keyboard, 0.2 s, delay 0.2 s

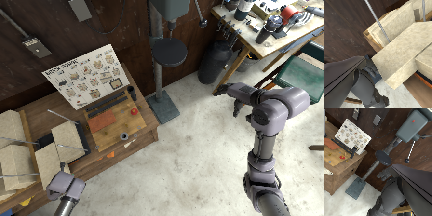R 269 542 234, 0 100 0, -50 0 86, 96, tips 15 -12 123, 26 105 124, 5 106 125, -16 106 122, -40 102 103. L -530 869 -104, 0 100 0, 90 0 43, 65, tips 15 -9 125, 24 -87 126, 5 -90 125, -15 -93 122, -38 -92 108. Base. Head 0 68. Camera 934, 0 93 37, 100 0 0

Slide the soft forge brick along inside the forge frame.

L> a12 w20 z12 index 0 -1 0
